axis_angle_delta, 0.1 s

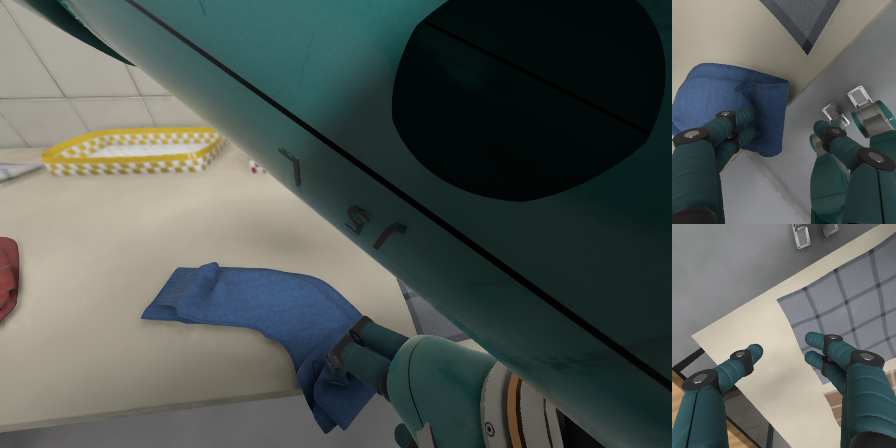R 368 -355 927, 0 -1 -100, 33 94 -1, 45, tips 0 -32 146, 12 30 147, -12 30 147. L 251 -38 794, 30 29 -91, -65 -64 -42, 63, tips 0 41 146, 12 -39 147, -12 -39 147. Base. Head 0 40. Camera 193 0 1050, 77 0 -64, 0 -100 0

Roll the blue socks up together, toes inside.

right position: 0.0 0.0 0.0; gripper: 4.5; thumb: 0.0 0.0 0.0; index: 0.0 0.0 0.0; middle: 0.0 0.0 0.0
left position: 0.1 0.4 -0.2; rotation: 0.71 -0.71 0.00 7.8; gripper: 6.2; thumb: 0.0 -0.1 0.0; index: 0.0 0.0 0.0; middle: 0.0 -0.1 0.0
base: 0.0 0.0 0.0
head: -0.1 0.0
